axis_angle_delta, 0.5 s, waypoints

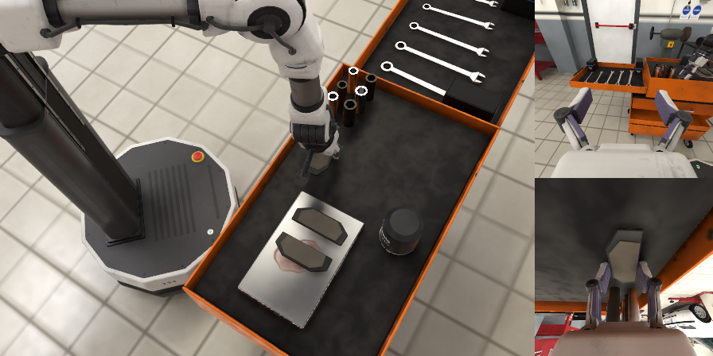R 539 -257 808, 19 28 -94, -82 57 0, 45. L 462 329 996, 78 -63 -7, -63 -78 -2, 96. Camera 384 -814 1774, 1 47 -88, 97 -21 -10

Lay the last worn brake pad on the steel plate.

right position: -0.7 -1.3 2.5; rotation: -0.03 0.05 -1.00 3.1; gripper: 3.6
left position: 0.1 0.0 0.0; rotation: 0.73 -0.67 -0.08 0.1
